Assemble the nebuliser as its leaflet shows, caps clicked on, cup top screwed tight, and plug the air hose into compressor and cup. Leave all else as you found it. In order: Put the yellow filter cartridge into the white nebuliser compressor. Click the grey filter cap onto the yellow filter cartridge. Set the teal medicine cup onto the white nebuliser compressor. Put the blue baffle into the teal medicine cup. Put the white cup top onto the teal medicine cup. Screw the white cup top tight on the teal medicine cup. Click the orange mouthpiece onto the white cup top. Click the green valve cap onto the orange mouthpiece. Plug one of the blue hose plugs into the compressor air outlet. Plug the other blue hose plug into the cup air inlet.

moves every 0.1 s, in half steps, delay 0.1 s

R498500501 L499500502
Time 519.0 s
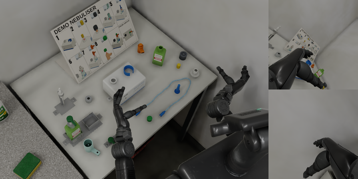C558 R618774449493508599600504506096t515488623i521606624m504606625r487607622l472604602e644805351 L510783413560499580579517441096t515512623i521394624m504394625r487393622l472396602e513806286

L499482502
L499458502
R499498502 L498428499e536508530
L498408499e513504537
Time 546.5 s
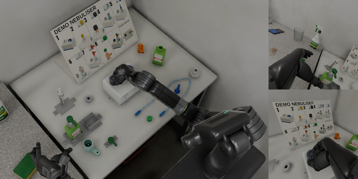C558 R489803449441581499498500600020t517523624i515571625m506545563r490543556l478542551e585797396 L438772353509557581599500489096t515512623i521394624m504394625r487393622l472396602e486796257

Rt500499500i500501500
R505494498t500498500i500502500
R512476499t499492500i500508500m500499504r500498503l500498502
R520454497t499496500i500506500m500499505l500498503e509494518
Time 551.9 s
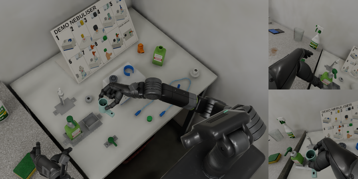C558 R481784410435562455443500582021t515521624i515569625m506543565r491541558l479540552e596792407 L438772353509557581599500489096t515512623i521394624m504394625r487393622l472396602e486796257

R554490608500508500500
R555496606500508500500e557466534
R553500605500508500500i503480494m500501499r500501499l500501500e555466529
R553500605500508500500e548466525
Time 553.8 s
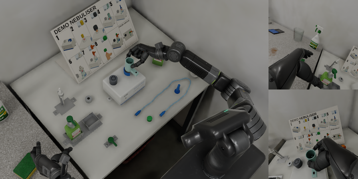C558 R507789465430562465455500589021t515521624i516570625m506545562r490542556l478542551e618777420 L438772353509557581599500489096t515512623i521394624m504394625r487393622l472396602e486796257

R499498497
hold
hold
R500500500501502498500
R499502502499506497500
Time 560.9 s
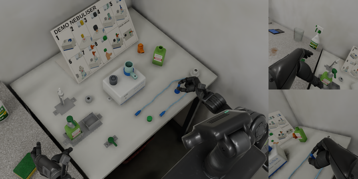C558 R568815451424559525532501595006t515531624i516560625m506544574r490540566l478539560e647793355 L438772353509557581599500489096t515512623i521394624m504394625r487393622l472396602e486796257

R494476503t500504500i501496500
R484454505500496500500t500501500i500498500
R457438513500490500500t500505498i500495498m500500499r500500499l501500499
R431436520500482500500t501511496i501490496m500500497r500500497l501500497
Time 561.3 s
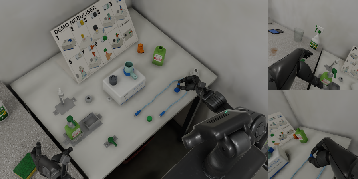C558 R567811451423559525531501595002t515533625i516558626m506544574r490540566l478539560e647793357 L438772353509557582599500489096t515512623i521394624m504394625r487393622l472396602e486796257

R409438527500476500500t501514495i502487495
R405442527500476500500m500500497r500500497l501500497e477494617
R400438526500476500500i502487495m500500497r500500497l501500497e466490620
R401438525500476500500m500500497r500500497
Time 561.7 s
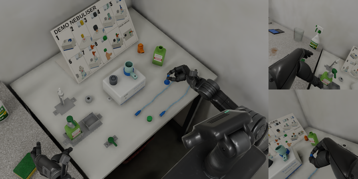C558 R551799455421559514517500598000t515535624i516557625m506544571r490540563l479539557e643793376 L438772353509557581599500489096t515512623i521394624m504394625r487393622l472396602e486796257

R401436525500474500500m500500497r500500497l500500498
R403438526500474500500m500500497r500500497l500500498
R403438526500476500500
R400440526500476500500m500500497r500501497l500501498
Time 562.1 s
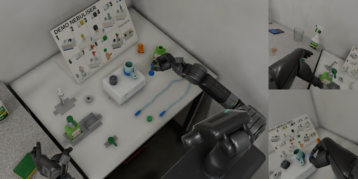C558 R531786459419559500500500600000t515535624i516557625m507544568r490540560l479539554e633790398 L438772353509557581599500489096t515512623i521394624m504394625r487393622l472396602e486796257

R403444526500476500500
R411452523500476500500t502513496m500500497
R435480516500482500500
R460508508m500501498r499501499l500501499
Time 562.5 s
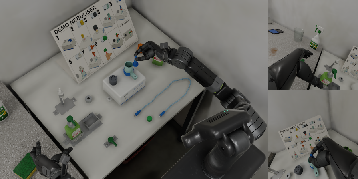C558 R512776464421560487484501599000t515535624i516557625m507544565r490541557l479540552e617784414 L438772353509557581599500489096t515512623i521394624m504394625r487393622l472396602e486796257

R483518502
hold
Rr500502499l500501500
hold
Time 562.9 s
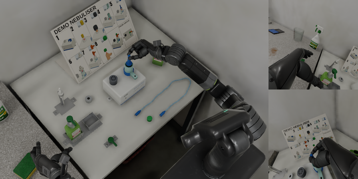C558 R507777465421560484480501598001t515535624i516557625m507545563r490542556l478541551e613784416 L438772353509557581599500489096t515512623i521394624m504394625r487393622l472396602e486796257

hold
hold
R501498498
R502498496
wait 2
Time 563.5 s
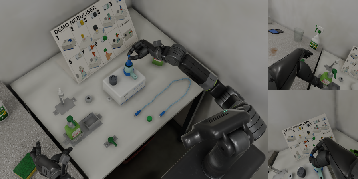C558 R507777465421559484480501598001t515535624i516557625m507545563r490543556l478542551e613784415 L438772353509557581599500489096t515512623i521394624m504394625r487393622l472396602e486796257

hold
R502500501499498502500
R504506502500498504500
R504520502
R500534500
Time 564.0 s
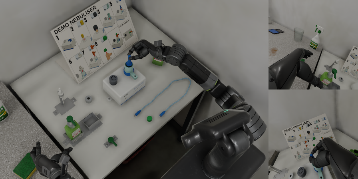C558 R507778465421558483479501598001t515535624i516557625m507545563r490543556l478542551e614784415 L438772353509557581599500489096t515512623i521394624m504394625r487393622l472396602e486796257

R498542499
R498544499
R500540500
R501534498
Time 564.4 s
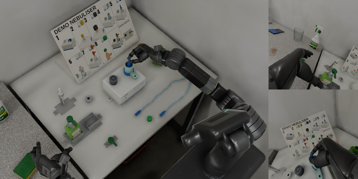C558 R507786465420558483479500598001t515535624i516557625m507545563r490543556l478542551e615787412 L438772353509557581599500489096t515512623i521394624m504394625r487393622l472396602e486796257

R501522498
hold
hold
hold
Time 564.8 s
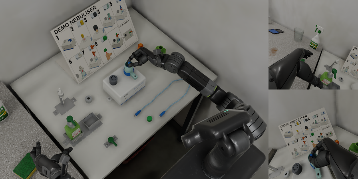C558 R507790465420558483479500598002t516534624i516557625m507545563r490543556l478542551e615788410 L438772353509557581599500489096t515512623i521394624m504394625r487393622l472396602e486796257

R500500500t500506498i501493498
R500502500t499500500i500499500
R500500500t500499500i500501500
Rt500499500i500502500
R500498500t500498500i500502500
R502494501t500497500i499503500
R511482501t500494500i499507500m500498503r500498504l501498502
R523468503t500496500m500498505r500499503l500499503
R535456507m500499508r500498507l501498505
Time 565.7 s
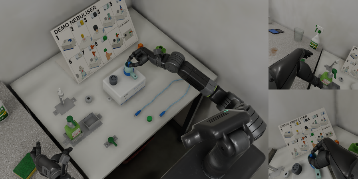C558 R508789465420558483479500598008t515530624i515562625m507545563r490543557l478541551e616788411 L438772353509557581599500489096t515512623i521394624m504394625r487393622l472396602e486796257

R539450507r500500504l500500504
R533456506m500500504r500500504l500500502
R523466503r500500502l500500502
R512480502m499500502r500500502
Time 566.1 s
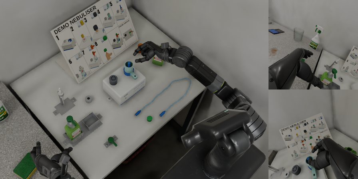C558 R515781466420558483480500598012t515528624i515566625m507543571r490542563l478540556e621784413 L438772353509557581599500489096t515512623i521394624m504394625r487393622l472396602e486796257

Rm499500502
Rr500499501l500500501
Rm500501502r500499501
Rl501500501
Rt500498501i500502501
Rt499490502i500512502m499501512
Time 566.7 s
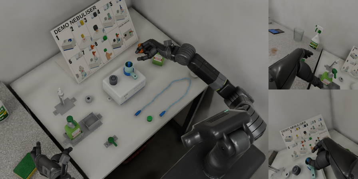C558 R516778467420558483479500598012t515528624i515566625m506543574r490541565l478540559e622783414 L438772353509557581599500489096t515512623i521394624m504394625r487393622l472396602e486796257

Rt499477502i502524502m499510532
Rt500468500i506532499m499539547r500500501
Rt501470497i505525497m500559537l500499501
Ri504515496m501544517
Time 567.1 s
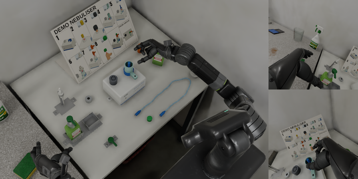C558 R516778467420558483479500598052t514506627i517591628m505554608r490540566l479540559e622783414 L438772353509557581599500489096t515512623i521394624m504394625r487393622l472396602e486796257

Ri504506498m501528502
hold
hold
R520506501500506491500t500505501i501496500m500491500
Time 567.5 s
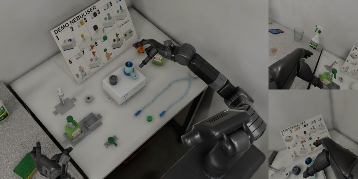C558 R516778467420558483479500598096t515488623i523602625m506604625r490540566l479539560e622783414 L438772353509557581599500489096t515512623i521394624m504394625r487393622l472396602e486796257

R544514503500512482500t500511501i500491500m500488500
R570524505503520472500t500515501i500492499m500488500
R584528508503524468500t500512500i500495498m500495500e550478495
R593532508502528462500t499505500i500500499m500495500
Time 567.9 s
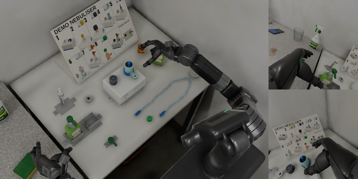C558 R524782468426566489487501599080t516498624i523593626m506594625r490540566l479539560e627781413 L438772353509557581599500489096t515512623i521394624m504394625r487393622l472396602e486796257

R596534510501528460500t499501500i500499500m500499500
R596536510498526461500t500506501i500496501m500497500r500500499l500500499
R595536512496524464500t500502500i500497500r500500499l501500500
R595536512494526465500t500503500i500499500
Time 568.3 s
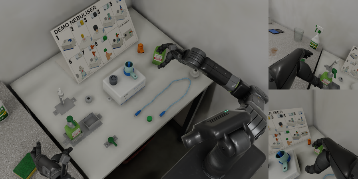C558 R544789470444583502506501600071t515505625i523591626m506590625r490540566l479539560e636776412 L438772353509557581599500489096t515512623i521394624m504394625r487393622l472396602e486796257

R595536512495526463500t500507500i500497500m500496500r500500498l500500499
R595538512493526462500t500501500i501500500m500499500r500500501l499500500
R595538512491526461500t500497500i500499500r500500501l500500501e521472507
R595538514488528462500l500500501e518472509
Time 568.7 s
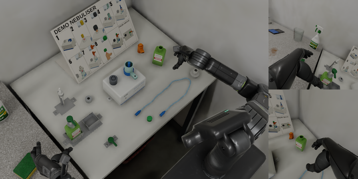C558 R564797473467594507524501597062t515511625i524588626m506587625r490540565l479539559e643772411 L438772353509557581599500489096t515512623i521394624m504394625r487393622l472396602e486796257

R592538515487526464500
R583538514486526467500
R571540511486522470500
R546540506492514480500
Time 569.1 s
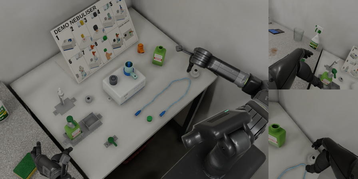C558 R584805476492600503542501591067t515506625i523588626m506588625r490540566l478539560e646767413 L438772353509557581599500489096t515512623i521394624m504394625r487393622l472396602e486796257

R523536503
R507524499
hold
hold
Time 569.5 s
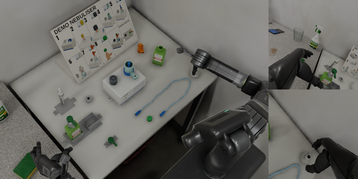C558 R591813477500600500547500588067t515506625i523588626m506588625r490540566l478539560e645768412 L438772353509557581599500489096t515512623i521394624m504394625r487393622l472396602e486796257

R498498499
hold
Re494514494
R497498501e481542481
Re467566469
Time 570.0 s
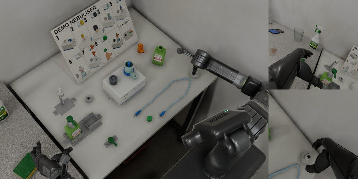C558 R591813477500600500547500588067t515506625i523588626m506588625r490540566l478539560e645769412 L438772353509557581599500489096t515512623i521394624m504394625r487393622l472396602e486796257

Re456572463
Re450570462
Re444564464
Re438562463
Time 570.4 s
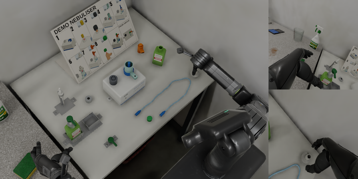C558 R591813477500600500547500588067t515506625i523588626m506588625r490540566l478539560e638782405 L438772353509557581599500489096t515512623i521394624m504394625r487393622l472396602e486796257

R500498500e435556465
Re429550467
Re428544469
hold
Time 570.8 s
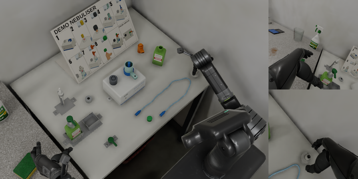C558 R591813477500600499547500588067t515506625i523588626m506588625r490540566l478539560e625794398 L438772353509557581599500489096t515512623i521394624m504394625r487393622l472396602e486796257

R498500499e478512491
hold
hold
hold
